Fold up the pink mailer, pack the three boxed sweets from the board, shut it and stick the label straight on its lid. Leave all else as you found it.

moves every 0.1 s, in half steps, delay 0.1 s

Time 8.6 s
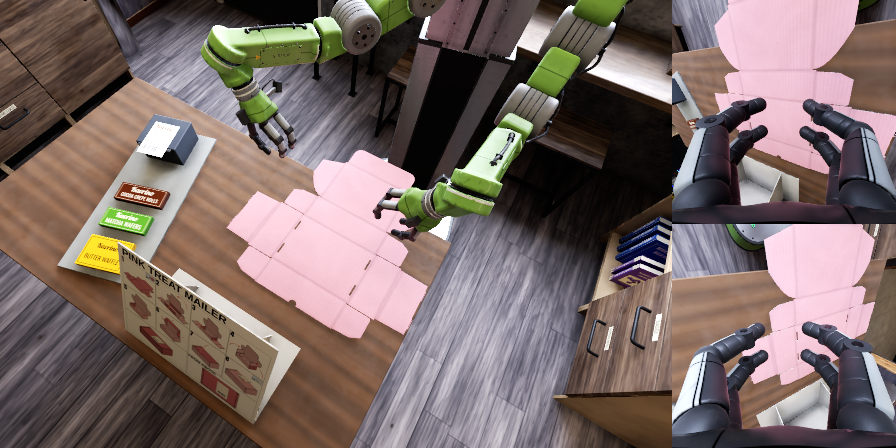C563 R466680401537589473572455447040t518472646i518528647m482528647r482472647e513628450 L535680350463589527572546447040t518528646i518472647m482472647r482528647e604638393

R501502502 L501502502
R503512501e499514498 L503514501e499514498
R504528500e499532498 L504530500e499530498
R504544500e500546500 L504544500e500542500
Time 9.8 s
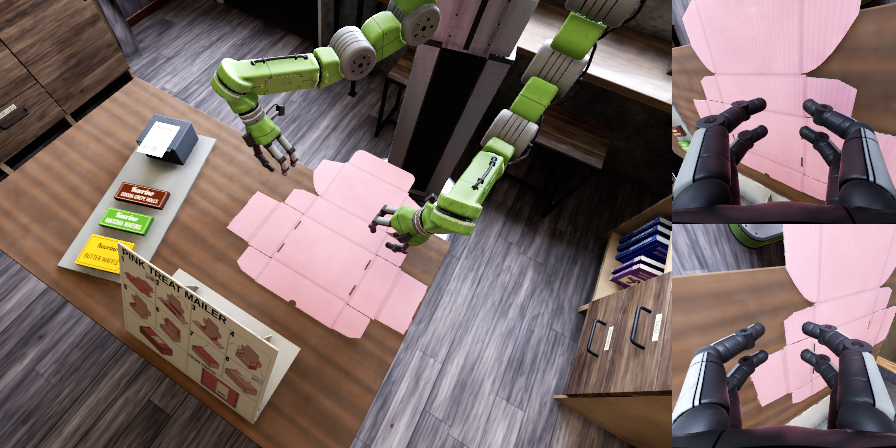C563 R465700401537589473572454447040t518472646i518528647m482528647r482472647e513648450 L535700350463589527572546447040t518528646i518472647m482472647r482528647e604658393

hold
hold
hold
R514514475500496500500 L526516485500496500500
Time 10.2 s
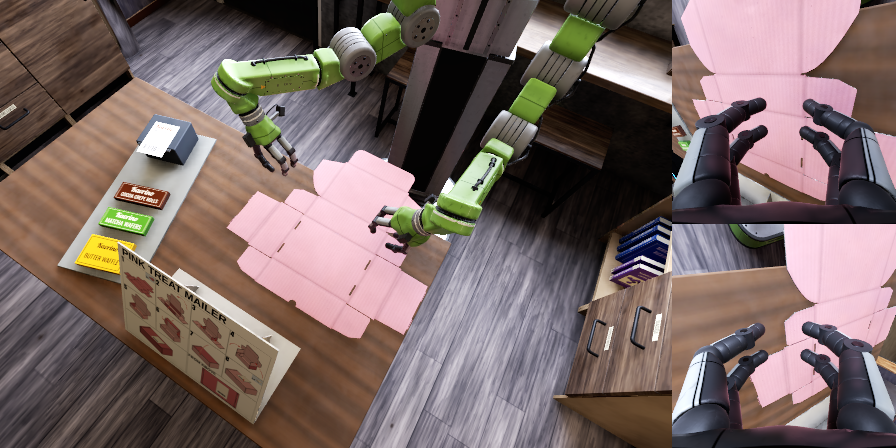C563 R465700401537589473572454447040t518472646i518528647m482528647r482472647e513648450 L535700350463589527572545447040t518528646i518472647m482472647r482528647e604658393

R525530452500492500500 L549532469500492500500
R531538437500488500500 L560540459500488500500
R529536441501490502500 L556538461500490500500
R520534463499494503500 L537536475500494500500
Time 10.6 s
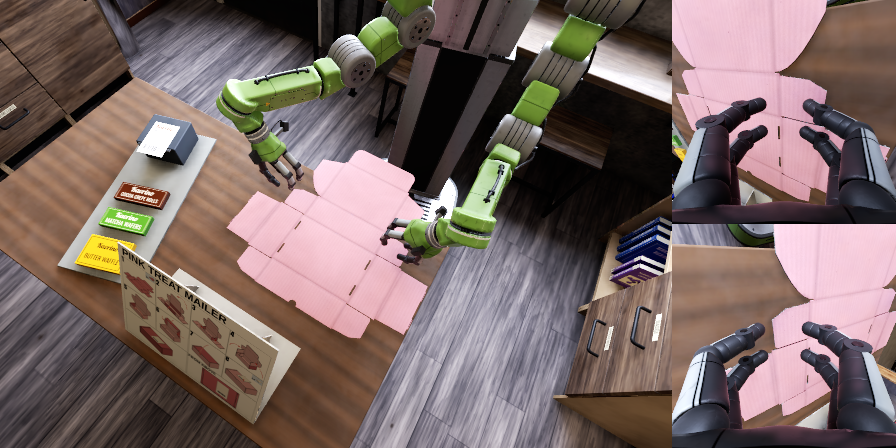C563 R470706391539589476575454452040t518472646i518528647m482528647r482472647e512651446 L544706343462589525575546452040t518528646i518472647m482472647r482528647e608660393

R508532489498498501500 L514532493
R501530502 L504530503
R500528504 L502528504
R501518502 L501518502
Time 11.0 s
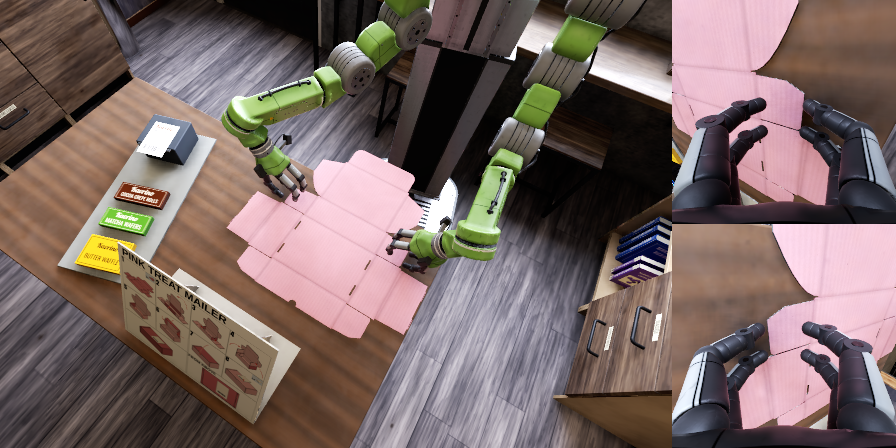C563 R471713388539589476576454453040t518472646i518528647m482528647r482472647e512654445 L547713341461589525575546453040t518528646i518472647m482472647r482528647e610661392

L501508502
Lt500502501
Lt500503501r500502500
R506504499t500496502 Lt500504502
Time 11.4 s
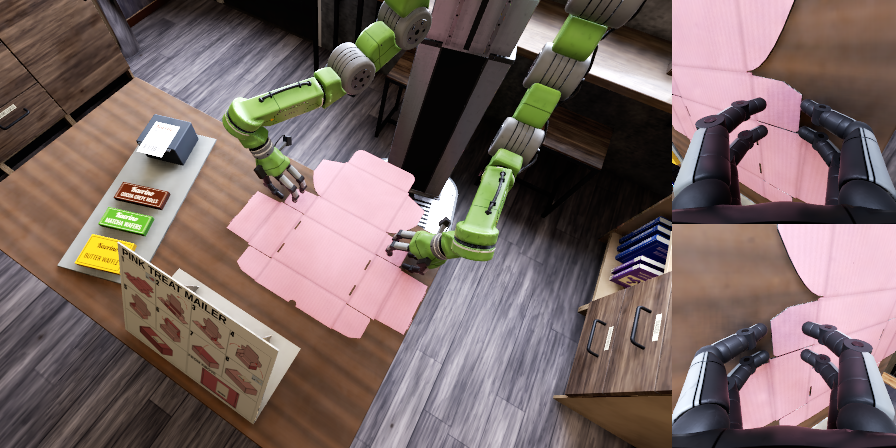C563 R471714388538589476576455453038t518474646i518528647m482528647r482474646e512655444 L547714341462589524576545453037t518525646i518472647m482472647r482526646e610662392

R509502496r500497501 L497502504500498500500t500505502r500503501
R513502491t500496502r500497500 L494498505r500503501
R516500487t500496501 L489498510t500505502
R518500487499498498500t500496501 L487500511t500504501
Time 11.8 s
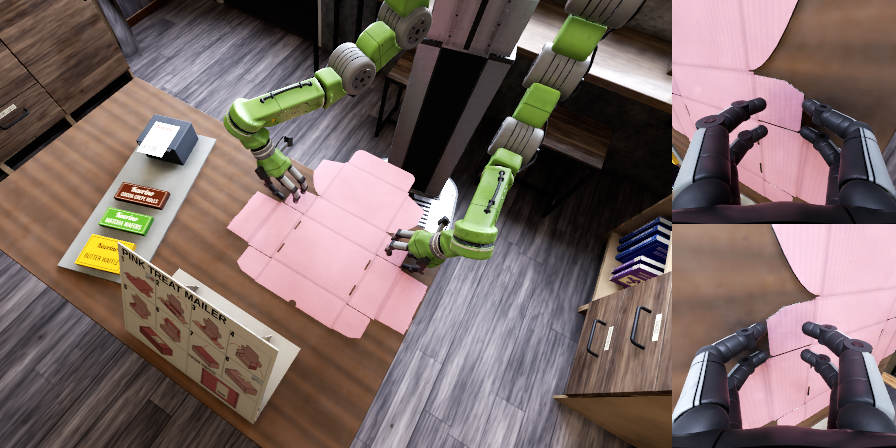C563 R472713387538589476576455453039t519473647i518528647m482528647r482471647e512655444 L546713341462589523576545453039t519528647i518472647m482472647r482529647e610662393

R517500489r500501500 L489498510r500499500
R517500494 L495494507
R517498494 L496490506r500497499
R513496496r500505500 L496486506t500499500r500495499
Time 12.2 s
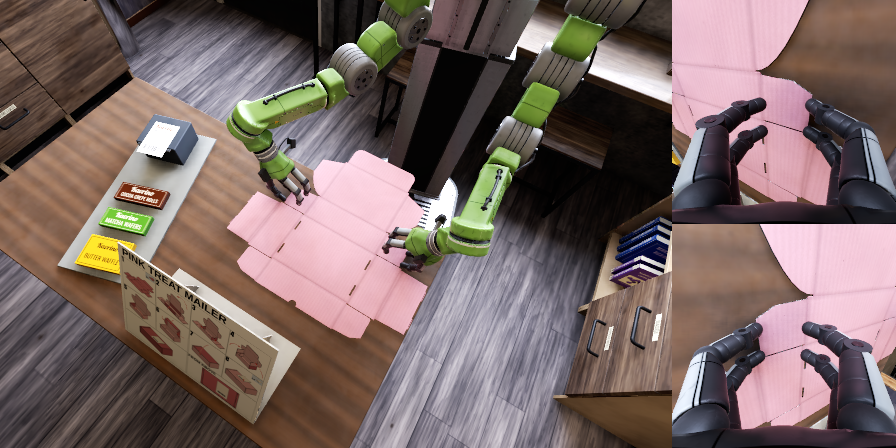C563 R474713385538590477577455454043t519469647i518528647m482528647r482468647e513655444 L545712342462590523577544453043t519531648i518472647m482472647r482533648e609662393

R512492496t500504499i500495499m500495499r500506499 L495480507t500498499r500492498
R510486497t500508498i500490498m500490498r500512498 L492474506t500494498i500505499m500505499r500493498
R512478496 L490470507t500490498i500510498m500510498r500488498
R512476496t500509498 L487472511t500490498r500488498
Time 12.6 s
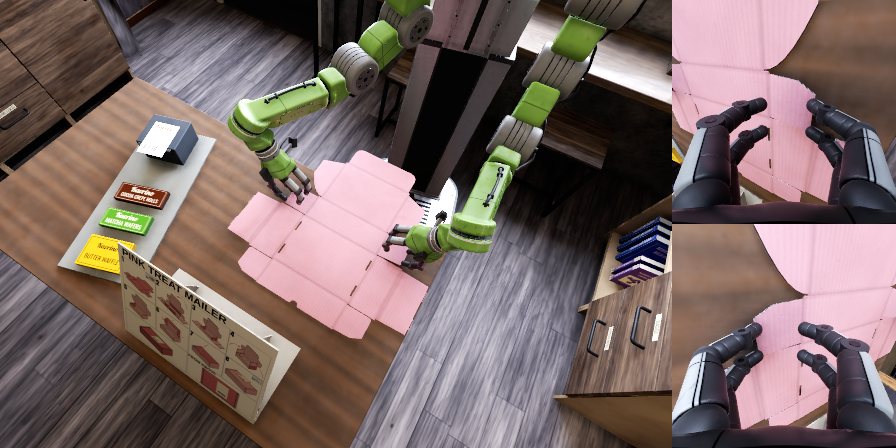C563 R475711384538590477577456453037t519469647i518522646m482522646r482466647e514654444 L544709342462590523577544454041t519532647i518475646m482475646r482535647e609661393

R515476495r500512498 L484474513i500505499m500505499
R518476491 L486480512
R520478490t500506499i500502500m500502500r500509498 L500492504
R518484491t500504499i500504500m500504500r500507499 L515506495
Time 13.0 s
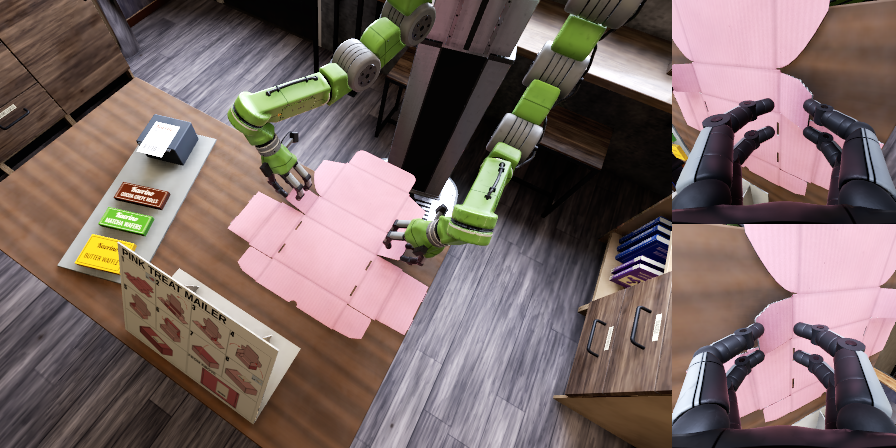C563 R476705384537590477577456453031t519471647i518518645m482518645r482468647e515652444 L543703343463590522577544453030t519528646i518481645m482481645r482531646e608659393

R503496501i500505501m500505501r500506500 L527514487t500496499r500492499
R482500513t500497501i500508502m500508502r500498501 L531508482t500505501i500491501m500491501r500503501
R472506521 L521504489i500491502m500491502
R472506521 Lr500504501
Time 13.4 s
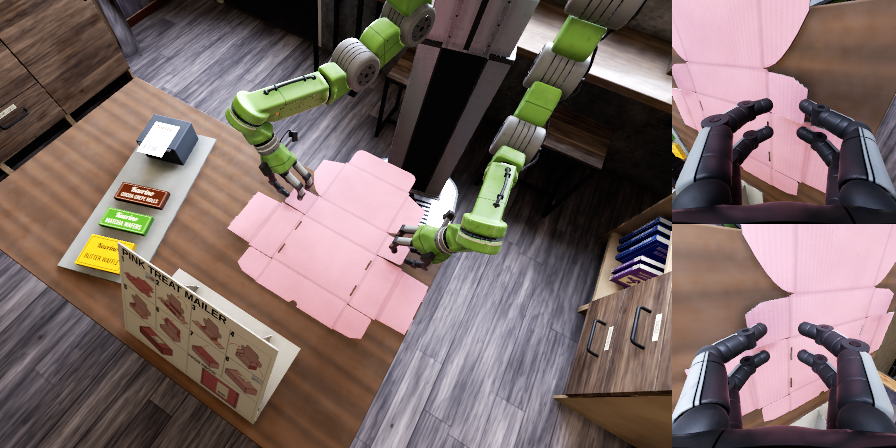C563 R475705384539589477576455454036t519473646i518525646m482525646r482473646e514651444 L548706340461589524576545454032t519526646i518477646m482477646r482525646e610660392

R483506515
hold
hold
hold
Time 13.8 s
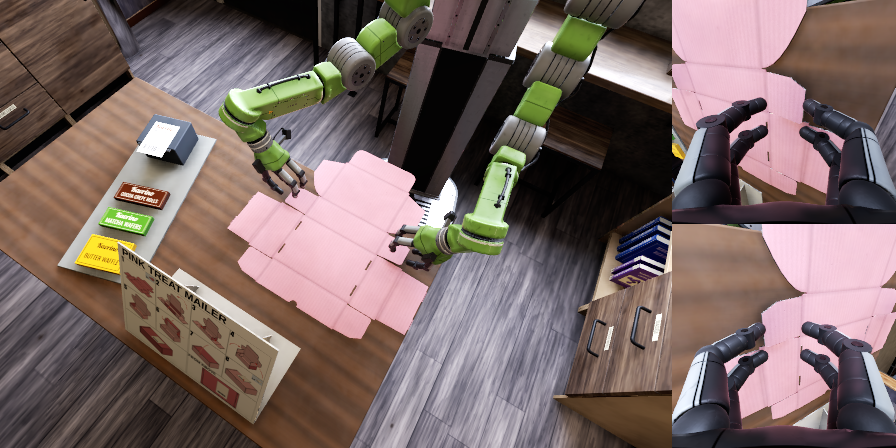C563 R472706387539589476576454454039t519472647i518528647m482528647r482472646e512651444 L548706340461589524576545454039t519528646i518473647m482473647r482528646e610660392

hold
R503512501 L470492524493500490500
R503528501 L437486547487500478500
R503536501 L416490560481500471500
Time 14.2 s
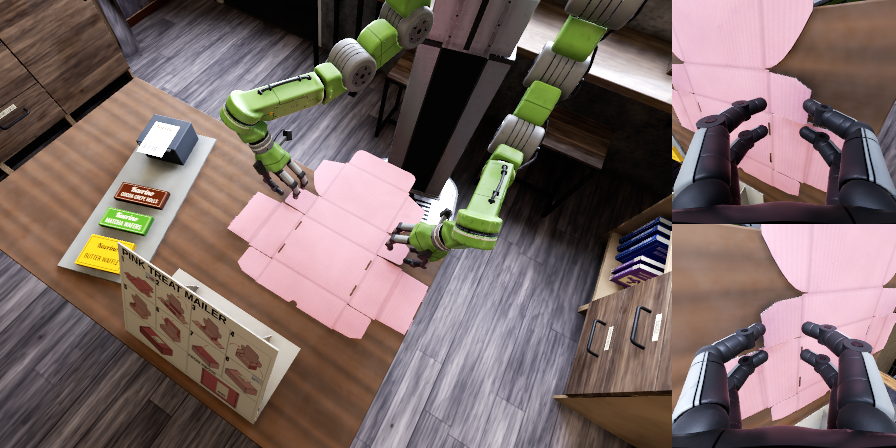C563 R472707386539589476576454454039t519472647i518528647m482528647r482472646e512651444 L544705343466592521578540452039t519528646i518473647m482473647r482528646e609660393

R503532501 L416504560481500471500
R503520501 L428528552481500471500
R504506500 L447548538483500475500
R514498493 L472554521490500485500
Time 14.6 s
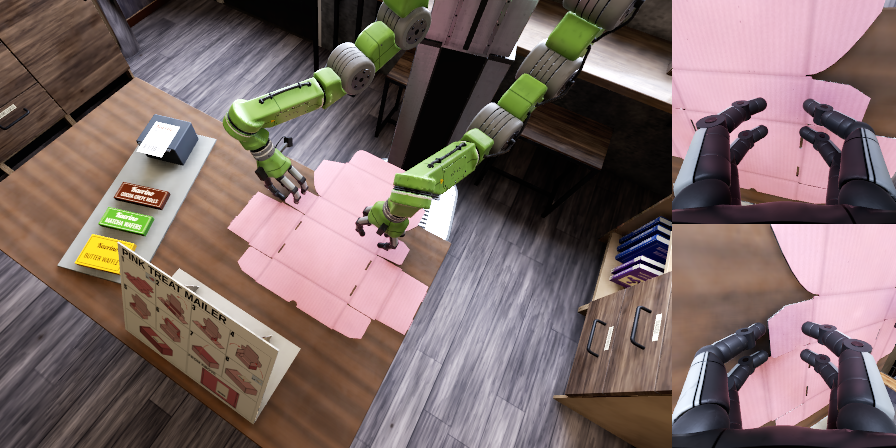C563 R472713386539589476576454454039t519472647i518528647m482528647r482472646e512654444 L528708354487599509584516449040t519528646i518473647m482473647r482528646e596657398

R525498487 L493548508
R529498486 L504528503
R529494486 L505512502
R528492484r500503500 Lr500501501
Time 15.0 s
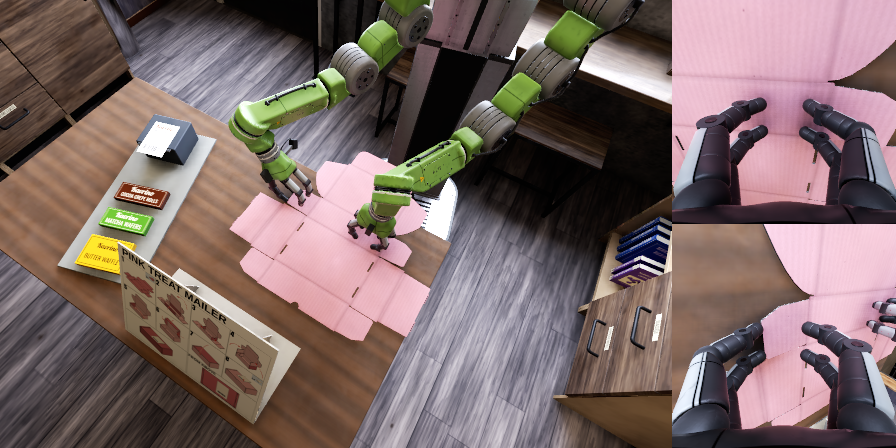C563 R476713384538589477576455454043t519469647i518528647m482528647r482468647e514654444 L525715355491599505585510448040t519528646i518473647m482473647r482527646e592657399

R525488483t500505499r500505500 L504512503501500502500
R524478486t500506499r500507500 Lt500497501
R524468486t500507499r500508499 Lt500497501
R530464483t500508499r500509499 Lt500496501
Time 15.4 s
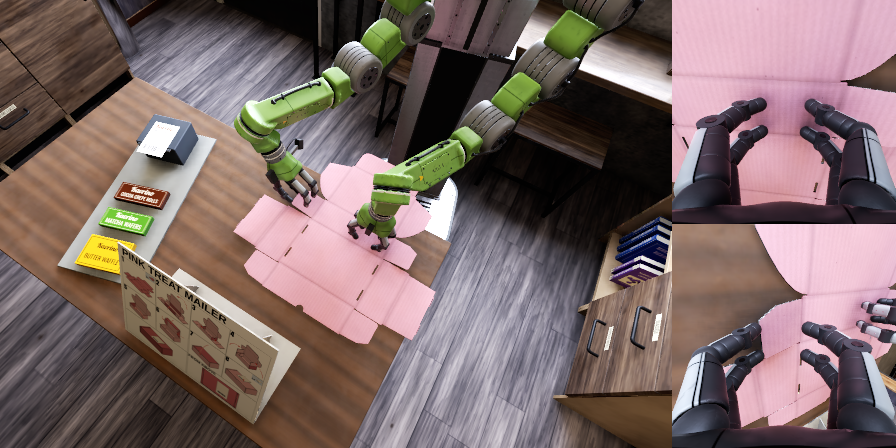C563 R480709382538590477577456454044t519468647i518528647m482528647r482467647e516654444 L525715355492600504585509448042t519530647i518473647m482473647r482528646e592657399

R537470479r500510499
R542476477t500507499r500508499
R541478475t500503499e515500499 Lt499496500
R543488474e515504499
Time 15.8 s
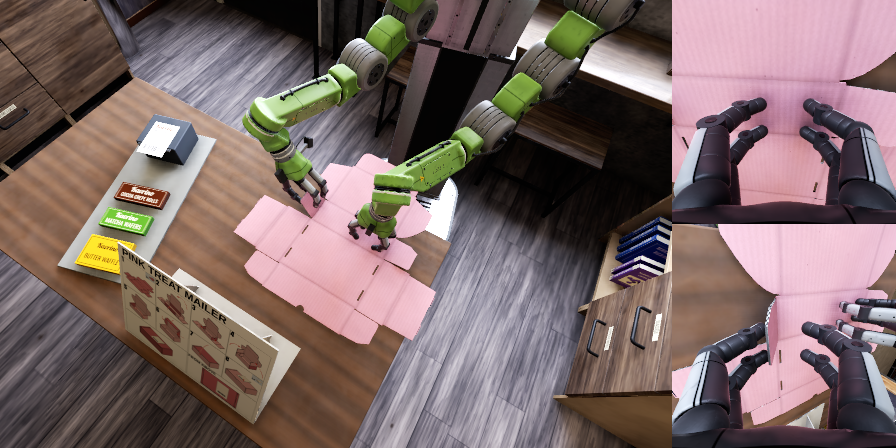C563 R487703377538589477576455454036t519475646i518528647m482528647r482475646e519651444 L526715354492600505585509448040t519528647i518473647m482473647r482528647e591656399

R545500473t500500499r500501499e515506499
R543510474t500499500r500500499e515508499
R539522476500500500500t500497501r500498500e513514500 Lt500496500e505508502
R526530485t500496501r500497501
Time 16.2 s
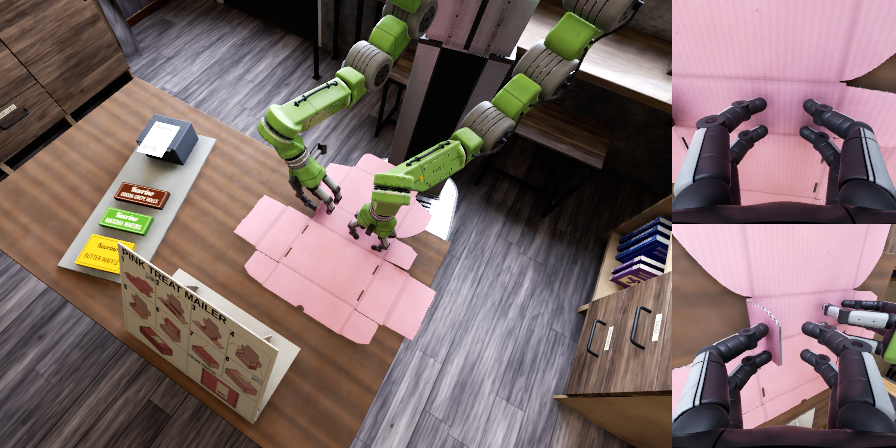C563 R496704372538589477576455454036t519476646i518528647m482528647r482476645e523653444 L526715354492600504585509448040t518529647i518473647m482473647r482528647e591657399

R512534492r500497501 L504506503503500505500
R504532498r500497501 L517474494510500515500r500501500
R503526501 L537438479517500525500t500496499
R502518504r500497501 L568436457518498531500t500501500
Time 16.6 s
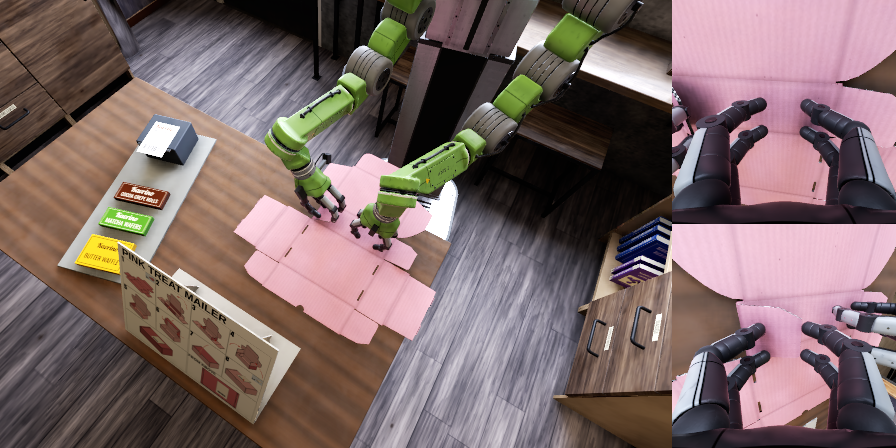C563 R498711370539589477576455454040t519472646i518528647m482528647r482475646e524656444 L527712354487599508584516448036t518525647i518473647m482473647r482528647e593658399

R502512504r500497501 L594466442520500530500t500503500
R502508504r500497501 L599502439520500530500
Rt500498501 L584522444519500529500r500499500
L551524468511500517500
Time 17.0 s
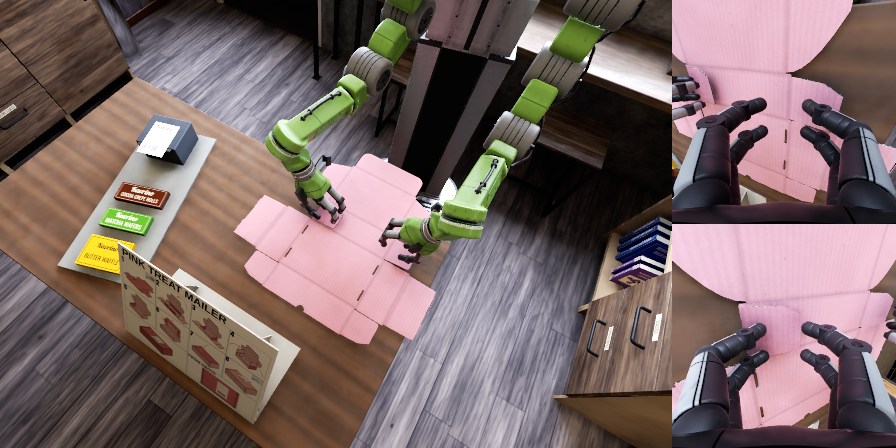C563 R498712371538589476576455454038t518473646i518528647m482528647r482473647e524657444 L544707343466592521578540452039t518527647i518473647m482473647r482529647e606659394

Rr500497501
Rt500497501r500496500 L502500499500500500500
hold
Rt500496501
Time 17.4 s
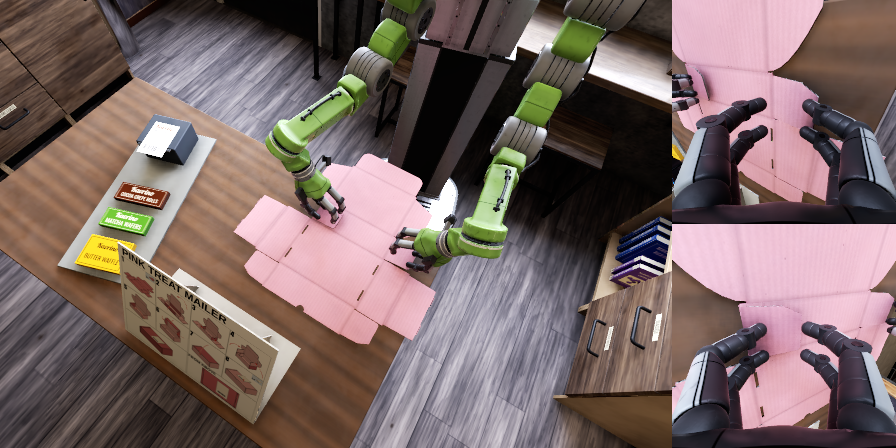C563 R498712371538589477576455454038t519474646i518528647m482528647r482473647e524657444 L548709340461589524576546454039t518528647i518473647m482473647r482528647e610660392

L501502502
Rt500495501 L501516502
Rr500497501 L499530503
L490524507
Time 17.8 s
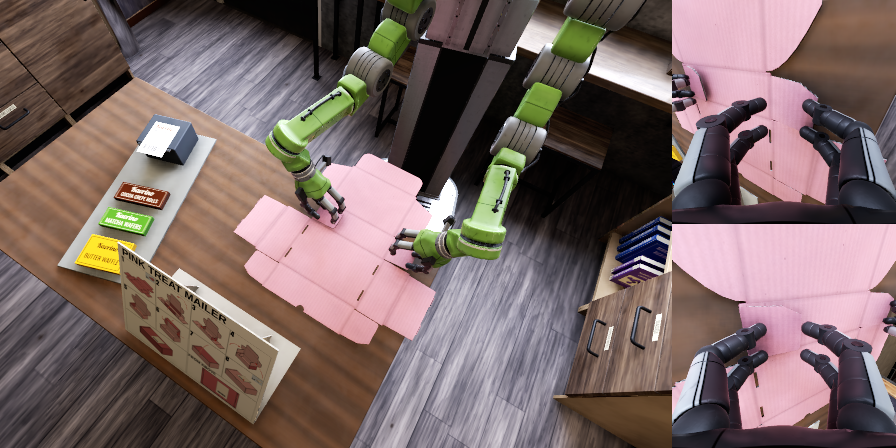C563 R498712371538589477576455454038t518473646i518528647m482528647r482472646e524657444 L548711340461589524576545454039t518528647i518473647m482473647r482528647e610661392

Rt500495502 L480510514
L473502518
Rt500494502 L474498520t500502500
Rt500494501r500498501 L478494518
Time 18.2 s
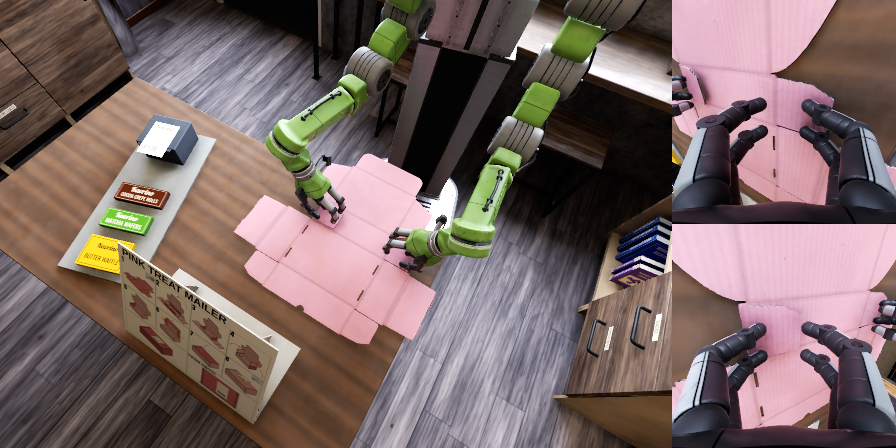C563 R498712371538589477576455454038t518473647i518528647m482528647r482471647e524657444 L544713342462589524576545454038t518527646i518473647m482473647r482528647e609661393

L480486514
L481474512
Rt500493501r500498501 L483466511
L480464514
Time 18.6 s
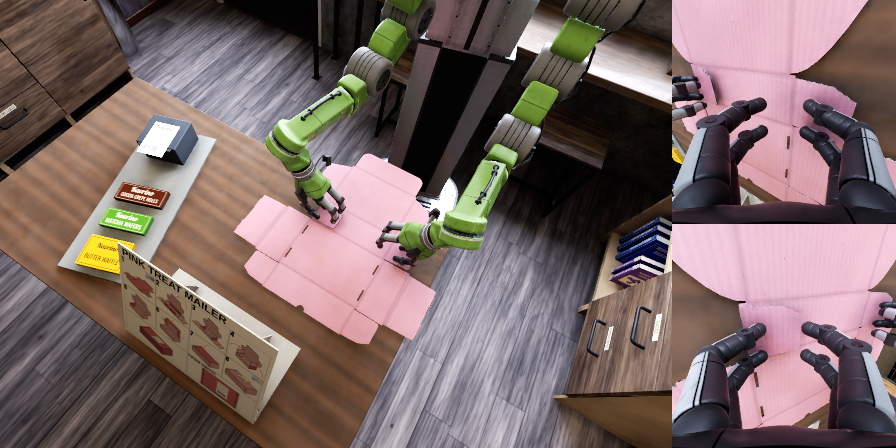C563 R498712371538589477576455454039t519473647i518528647m482528647r482471647e524657444 L540709345461589524576545454040t518529646i518473647m482473647r482528647e607661394

L473466518
Rr500499501 L466472521t500499500
L462480526
L458490528
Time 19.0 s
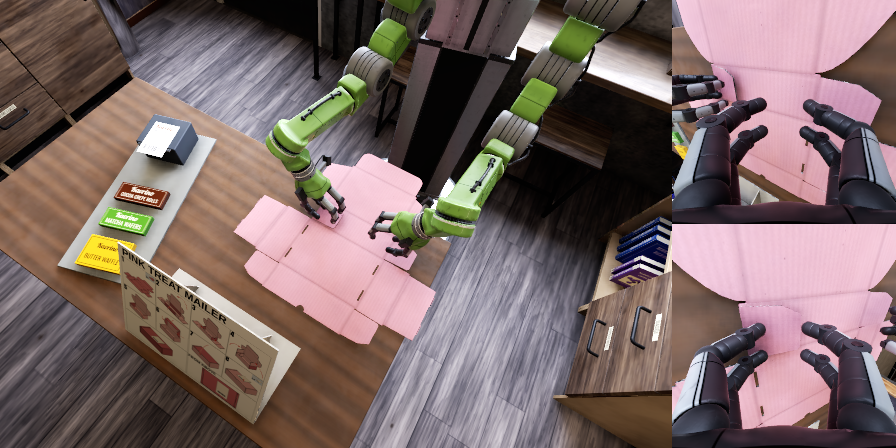C563 R498712371538589476576455454039t519472646i518528647m482528647r482471647e524657444 L534703349461589524576545454039t518528646i518473647m482473647r482528647e605659394

L458500528
L460510527
L462520526
Rt499493501 L466528521
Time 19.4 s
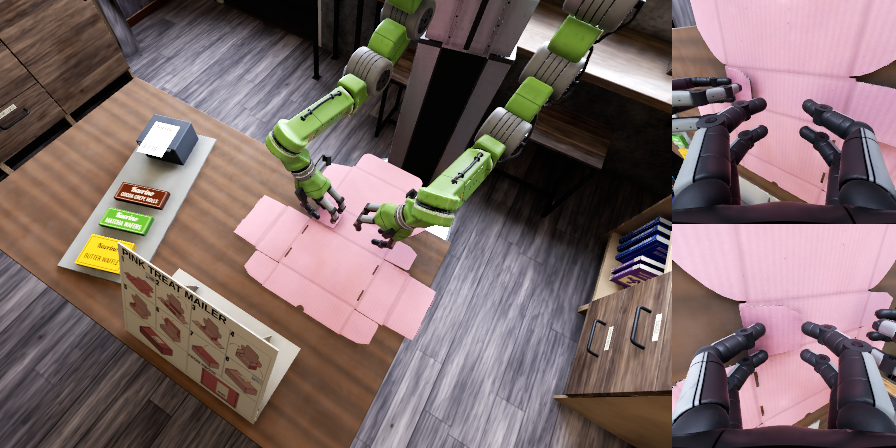C563 R498712371538589477576455453039t519472646i518528647m482528647r482472647e524657444 L525704354462589524576545454039t518528646i518473647m482473647r482528647e601658396

Rr500499500 L475534517
L486530512
L494524505
Le502512504
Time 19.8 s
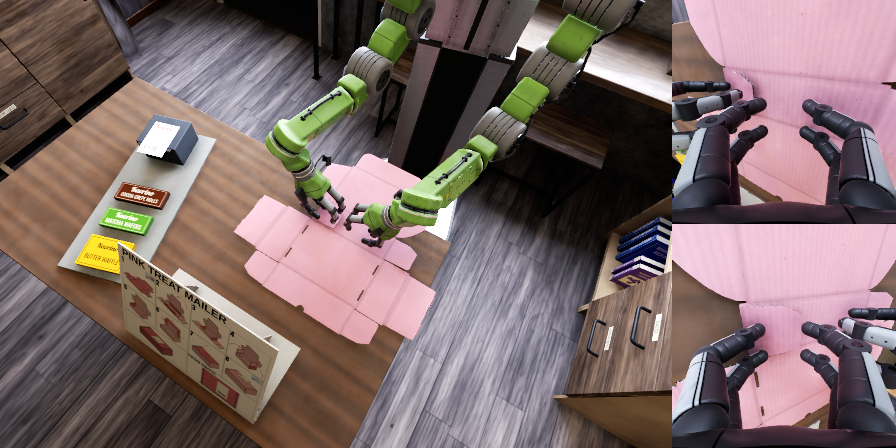C563 R498712371538589477576455453040t518472646i518528647m482528647r482472647e524657444 L520710357462589524576545454039t518528646i518473647m482473647r482528647e598659397

R503498501t500494502 L504498500
R499462503 L516462492
R487422511 L535428480
R452402533t500501500r500501500 L569410459
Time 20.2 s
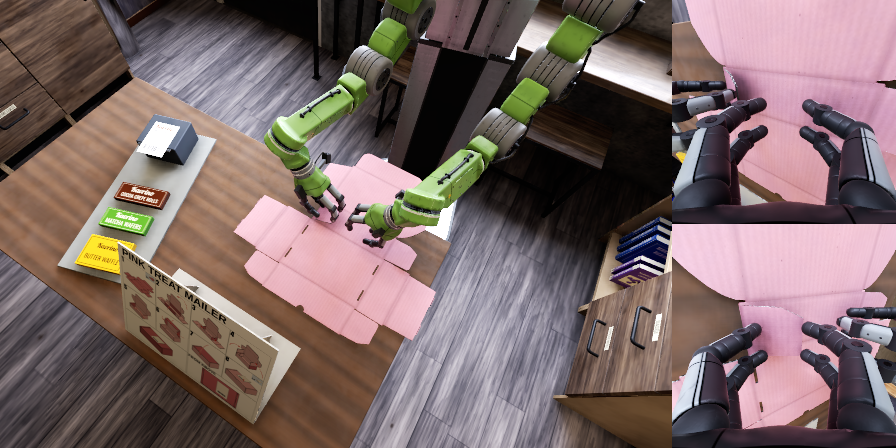C563 R497707371538589477576455453045t518467648i518528647m482528647r482471647e524656444 L522707356461589524576545454039t518528646i518473647m482473647r482528647e599659397

R421412553t500505499 L592416447e530482476
R438444542 L570448461e521490479
R475478517 L528482484
hold
